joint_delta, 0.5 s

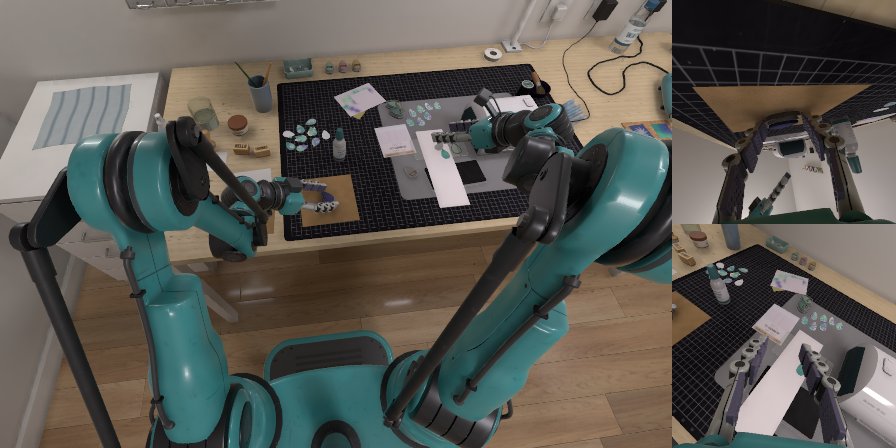R joints 33 23 132 44 68 111, 601 -357 904, 66 34 -67, 45 -89 0, 49. L joints -4 40 163 49 68 -72, 532 -40 773, 32 -73 -61, 92 40 0, 57. Torso joints 24. Camera 38 -9 1513, 48 -6 -88, -12 -99 0

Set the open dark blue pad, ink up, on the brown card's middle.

R501499499500501499500 L509478490498507493510
